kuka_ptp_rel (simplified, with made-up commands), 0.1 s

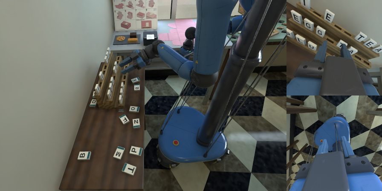R joints -6 -40 114 0 -70 35, 185 -205 804, 7 1 -100, -48 -87 -4, 44. L joints -36 -16 107 -64 -74 95, 445 189 966, 73 54 -42, 66 -73 20, 44. Torso joints 787. Base. Camera 26 763 1489, 32 -60 -73, -91 -42 -5

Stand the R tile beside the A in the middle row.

R: PTP_REL {A1 0.00, A2 -0.05, A3 0.03, A4 0.00, A5 0.05, A6 0.00}
L: PTP_REL {A1 3.48, A2 -0.94, A3 2.75, A4 7.13, A5 -2.75, A6 1.60}
